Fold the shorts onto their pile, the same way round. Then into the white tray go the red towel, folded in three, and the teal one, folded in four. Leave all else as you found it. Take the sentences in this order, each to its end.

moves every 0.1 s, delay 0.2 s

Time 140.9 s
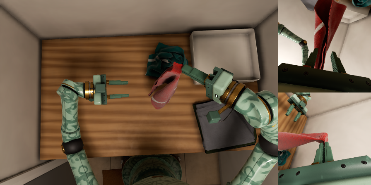C582 R529650287425537555470407522004e610683227 L488710280598517505495500600039e424746217

hold
L504498497500499500497
L511495498500499500490
L520491498
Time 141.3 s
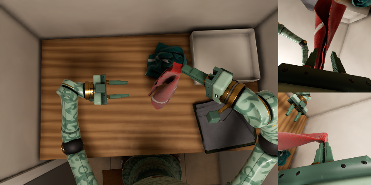C582 R529650287425537555470407522004e610683227 L488710280598518506494500600036e424746217

L526489499500500499492
L529488499
L528488498500500500496
L523490499
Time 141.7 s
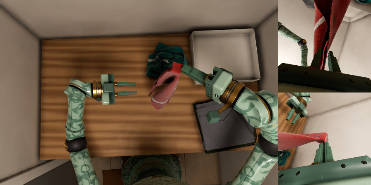C582 R529650287425537555470407522004e610683227 L499706280598517505494500600021e430744221

L515493498
L507497499
L501498497
hold
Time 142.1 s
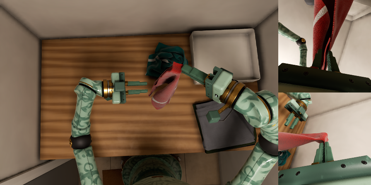C582 R529650287425537555470407522004e610683227 L507703280598518505495500600017e433742223

hold
hold
hold
hold
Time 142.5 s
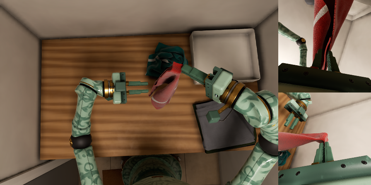C582 R529650287425537555470407522004e610683227 L507703280598518506494500600017e434742223

hold
hold
hold
hold
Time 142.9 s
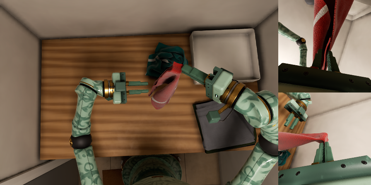C582 R529650287425537555470407522004e610683227 L507703280598518506494500600017e434742223

hold
hold
hold
hold
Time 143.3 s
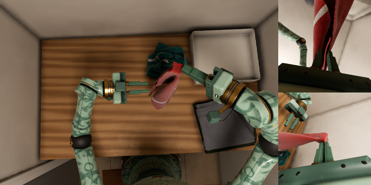C582 R529650287425537555470407522004e610683227 L507703280598518506494500600017e434742223

hold
hold
hold
hold
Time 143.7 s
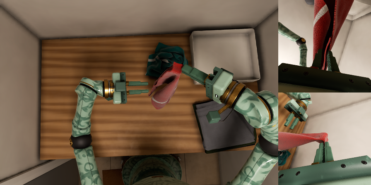C582 R529650287425537555470407522004e610683227 L507703280598518505494500600017e434742223

hold
hold
hold
hold
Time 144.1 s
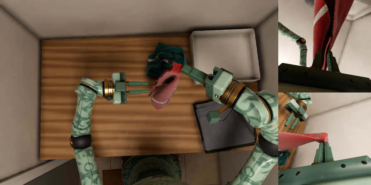C582 R529650287425537555470407522004e610683227 L507703280598518505495500600017e434742223

hold
hold
hold
hold
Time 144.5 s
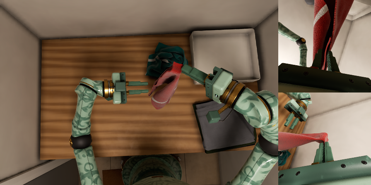C582 R529650287425537555470407522004e610683227 L507703280598518505495500600017e434742223

hold
hold
hold
hold
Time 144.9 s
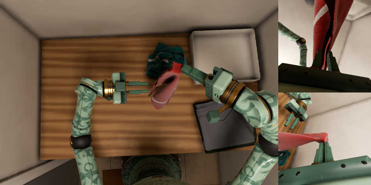C582 R529650287425537555470407522004e610683227 L507703280598518505494500600017e434742223

hold
hold
L500499497
L504499498
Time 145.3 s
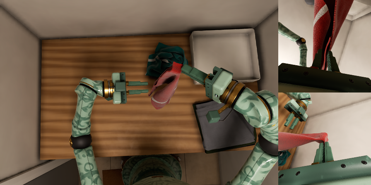C582 R529650287425537555470407522004e610683227 L507703280598518506494500600017e434742223

L507497497
L511497499
L511498498
L512500499
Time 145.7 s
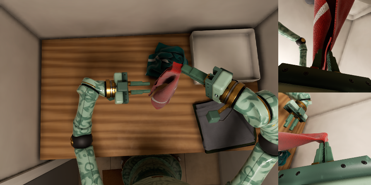C582 R529650287425537555470407522004e610683227 L510702280598518505494500600017e435741224

L511500499
L511500499
L508500498
L505499498
